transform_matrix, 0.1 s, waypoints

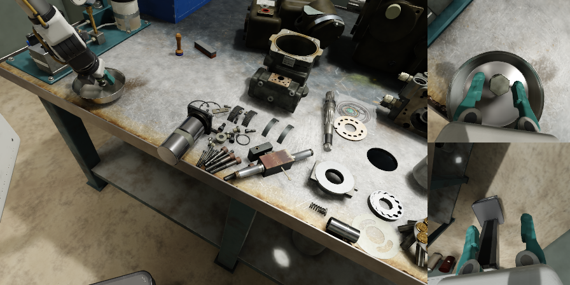R 397 -263 328, 0 0 -100, 0 -100 0, 72. L 193 605 39, 14 48 -87, 94 -33 -3, 47. Camera 324 -104 530, 21 61 -76, 96 -27 5
right matrix: 1.000 0.000 -0.002 0.397 0.000 -1.000 -0.001 -0.263 -0.002 0.001 -1.000 0.328; gripper: 0.072
left matrix: 0.296 0.944 0.142 0.193 0.817 -0.328 0.475 0.605 0.495 -0.025 -0.868 0.039; gripper: 0.047

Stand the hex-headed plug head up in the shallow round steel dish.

right matrix: 1.000 0.000 -0.001 0.398 0.000 -1.000 0.000 -0.263 -0.001 0.000 -1.000 0.328
left matrix: 0.297 0.944 0.142 0.193 0.817 -0.328 0.475 0.605 0.495 -0.025 -0.869 0.039; gripper: 0.045
